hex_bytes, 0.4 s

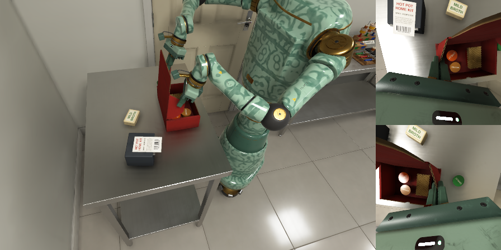R -57 623 881, -34 92 -20, -56 -3 83, 2. L 10 622 633, -40 92 0, 6 3 100, 2. Base. Camera 809, 5 77 64, 100 -7 0

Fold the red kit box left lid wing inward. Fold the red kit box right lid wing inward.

72F70D839676A07BFEFFF7318F683C980A0F3E2FF9800800800
